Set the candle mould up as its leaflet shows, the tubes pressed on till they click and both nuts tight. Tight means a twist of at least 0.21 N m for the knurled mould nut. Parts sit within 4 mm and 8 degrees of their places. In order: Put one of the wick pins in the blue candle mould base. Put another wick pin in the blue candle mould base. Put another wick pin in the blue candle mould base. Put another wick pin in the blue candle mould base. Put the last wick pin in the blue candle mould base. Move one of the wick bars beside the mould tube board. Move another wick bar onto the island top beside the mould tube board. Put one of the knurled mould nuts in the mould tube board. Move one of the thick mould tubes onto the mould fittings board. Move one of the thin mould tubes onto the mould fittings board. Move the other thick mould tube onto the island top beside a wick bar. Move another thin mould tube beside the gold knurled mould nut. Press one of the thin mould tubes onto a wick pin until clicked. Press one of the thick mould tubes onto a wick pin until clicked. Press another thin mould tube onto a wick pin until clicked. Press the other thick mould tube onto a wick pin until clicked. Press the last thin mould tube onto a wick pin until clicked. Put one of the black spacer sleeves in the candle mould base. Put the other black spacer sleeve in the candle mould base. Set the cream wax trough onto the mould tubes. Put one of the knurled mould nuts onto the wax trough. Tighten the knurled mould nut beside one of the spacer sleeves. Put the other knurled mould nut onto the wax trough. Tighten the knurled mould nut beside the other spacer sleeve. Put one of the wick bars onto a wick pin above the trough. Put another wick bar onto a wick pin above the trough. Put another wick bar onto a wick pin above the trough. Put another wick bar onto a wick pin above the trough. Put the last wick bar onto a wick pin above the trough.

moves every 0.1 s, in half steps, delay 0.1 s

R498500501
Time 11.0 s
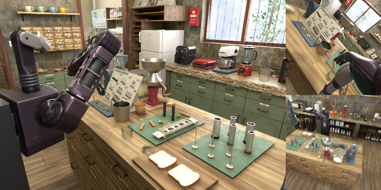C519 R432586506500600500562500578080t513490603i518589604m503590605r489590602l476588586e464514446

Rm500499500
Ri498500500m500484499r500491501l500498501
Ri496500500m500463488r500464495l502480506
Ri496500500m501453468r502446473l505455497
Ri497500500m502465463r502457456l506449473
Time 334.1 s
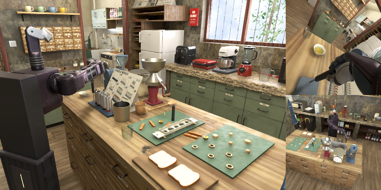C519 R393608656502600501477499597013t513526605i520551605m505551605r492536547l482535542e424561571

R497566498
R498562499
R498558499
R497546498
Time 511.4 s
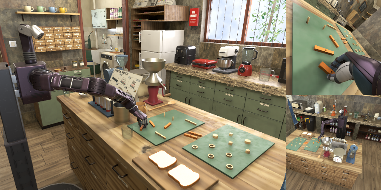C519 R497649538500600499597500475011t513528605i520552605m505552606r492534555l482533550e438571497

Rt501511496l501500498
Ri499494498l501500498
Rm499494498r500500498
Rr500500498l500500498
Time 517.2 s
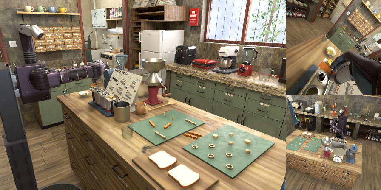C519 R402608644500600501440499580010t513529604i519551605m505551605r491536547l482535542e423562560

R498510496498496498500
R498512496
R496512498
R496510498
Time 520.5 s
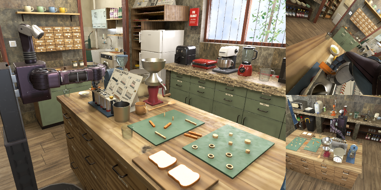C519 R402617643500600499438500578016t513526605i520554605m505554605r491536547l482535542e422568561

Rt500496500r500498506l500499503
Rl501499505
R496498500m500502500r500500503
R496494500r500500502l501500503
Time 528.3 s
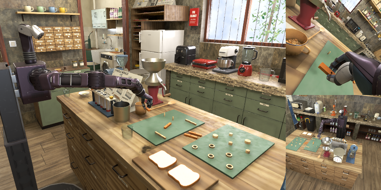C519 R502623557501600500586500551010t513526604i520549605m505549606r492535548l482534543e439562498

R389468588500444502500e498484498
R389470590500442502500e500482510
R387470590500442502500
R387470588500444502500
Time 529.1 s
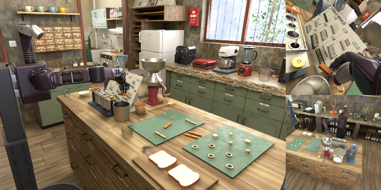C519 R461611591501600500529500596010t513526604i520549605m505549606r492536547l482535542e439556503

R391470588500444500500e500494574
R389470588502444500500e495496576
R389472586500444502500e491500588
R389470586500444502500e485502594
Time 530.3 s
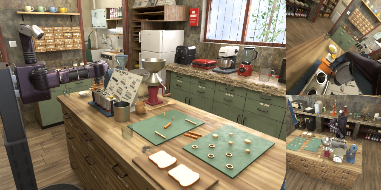C519 R409607634500600499440501580010t513526604i520549605m505549606r492536547l482535542e429560550

hold
R496500500
hold
hold
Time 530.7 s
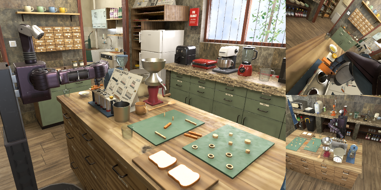C519 R409608634500600500440500580010t513526604i520549605m505549606r492536547l482535542e429562551

hold
hold
hold
R498500498
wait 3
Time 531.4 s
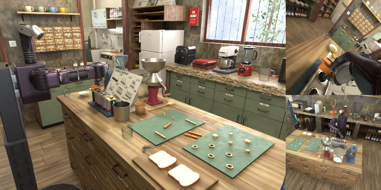C519 R410608633500600500440500580010t513526604i520549605m505549606r492536547l482535542e430562550

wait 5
R496500500
R496502500500498500500
R494506502500496498500
R494510502
R494510502
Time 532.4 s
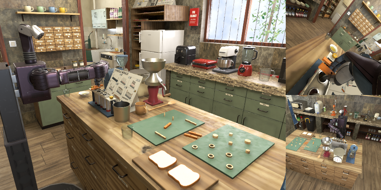C519 R409609633500600500439500579010t513526604i520549605m505549606r492536547l482535542e429562551

R496510500
R496510500
R498512500
R498510500
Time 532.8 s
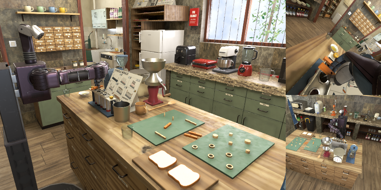C519 R409611634501600500439500579010t513526604i520549605m505549606r492536547l482535542e429563551

R498510500
R496510500
R496510500
R496510500
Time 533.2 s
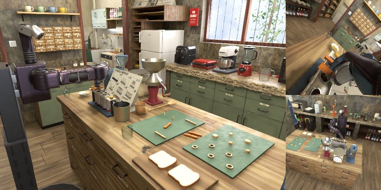C519 R409613634501600500439500579010t513526604i520549605m505549606r492536547l482535542e429565551

hold
hold
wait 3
R498502500
R498504500502500500500
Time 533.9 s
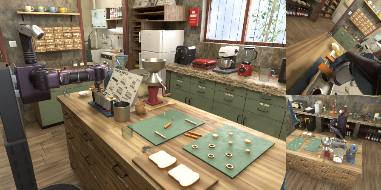C519 R409614634501600500439500579010t513526604i520549605m505549606r492536547l482535542e429566551

R498504500
R498504498
R498506498
R496508500
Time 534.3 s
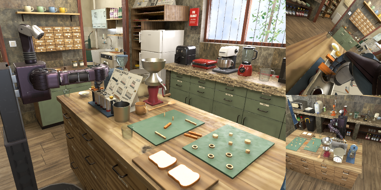C519 R409615634501600501439500579010t513526604i520549605m505549606r492536547l482535542e429566551

R496506500
hold
R498500500
hold
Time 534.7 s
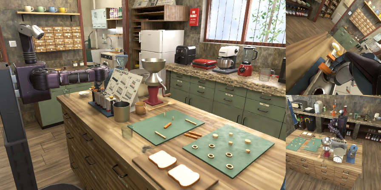C519 R409617633501600501439500579009t513526604i520549605m505549606r492536547l482535542e430567550

hold
Rt501507498i499497499m500497499
Rt500501500i500499500m500499500
Rt500498500i500502500m500502500
Rt500496500i500504500m500504500
Rt500496500i500505500m500505500
Ri500505500m500505500
Rt500500499r500499504l500500502
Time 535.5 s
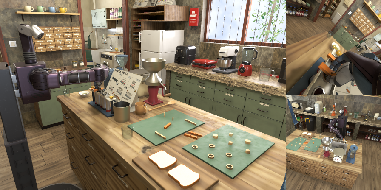C519 R409617633501600501439500579018t513522605i520553606m506553606r492536547l482535542e429567550

Rt500501500r500499503l500499503
Rr500499506l501498505
R496496500r500499504l500499503
R496486500r500499504l501498503e500486502
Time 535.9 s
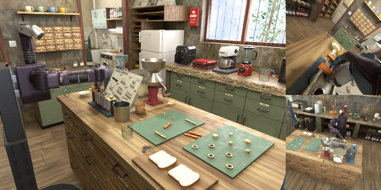C519 R409617633501600501439500579020t513523604i520556606m506555606r492534552l482533546e429567550

R498470500l500499502
R498452500r500500502
R496436500498500500500l500500501
R496432500l500500501
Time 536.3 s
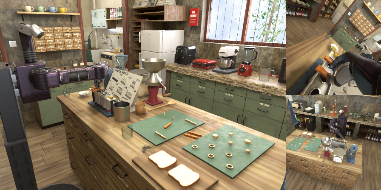C519 R409610633501600501439500579020t513523605i520556606m506555606r492534555l482532549e430564550

R498442502498500502500
R498460502
R496480500
hold
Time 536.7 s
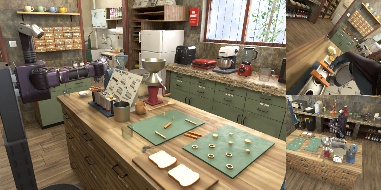C519 R409600634500600500439500579020t513523605i520556606m506555606r492534556l482532549e429559551

hold
R498500500
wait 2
B500498502
B499489510
B498477521
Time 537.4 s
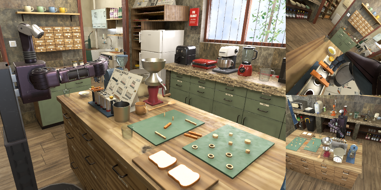C519 R409600634500600500439500579020t513523605i520556606m506555606r492534556l482532550e429558551

B497465533
B497454542
B497447549
B497444552
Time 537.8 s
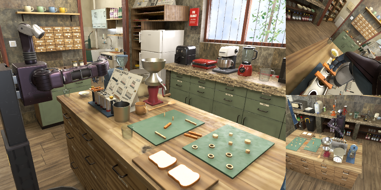C519 R407600629500600500432500573020t513523605i520556606m506555606r492534556l482532550e435558548

B497443553
B497446551
B497451546
B497460538
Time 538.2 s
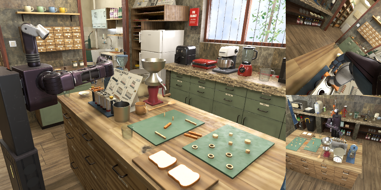C519 R405600620500600500421500562020t513523605i520556606m506555606r492534556l482532550e444558545

B498470527
B499484515
hold
hold
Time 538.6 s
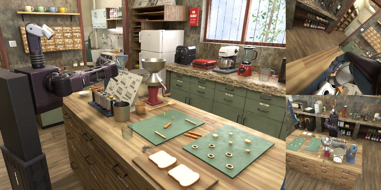C519 R405600615500600500416500555020t513523605i520556606m506555606r492534556l482532550e450558544

hold
hold
hold
hold
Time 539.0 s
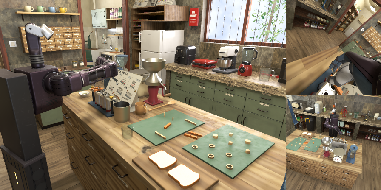C519 R404600616500600500416500555020t513523605i520556606m506555606r492534556l482532550e450558544

hold
hold
R496496499500512500500
R498490499500526500500
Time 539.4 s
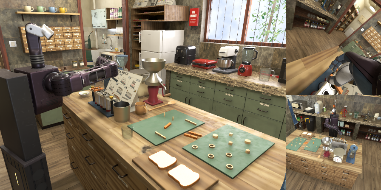C519 R404600616500600500416500555020t513523605i520556606m506555606r492534556l482532550e450558544

R499484497500540500500
R496484499500546500500
R496482499500548500500
R496484499500546500500e498448489
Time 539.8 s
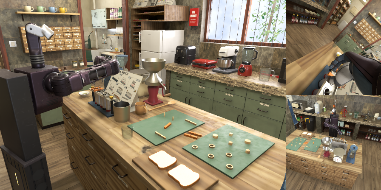C519 R404598616500600500431500572020t513523605i520556606m505555606r492534556l482532550e452553541

R496486499500538500500
R496490499500528500500
R496494500500516500500
hold
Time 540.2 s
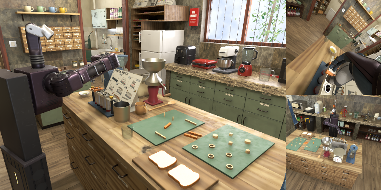C519 R404595616500600500452500588020t513523605i520556606m506555606r492534556l482532550e451545540

hold
R498498499
hold
R512504490501508498500t500495500i500506500m500506500
R537512476501522498500
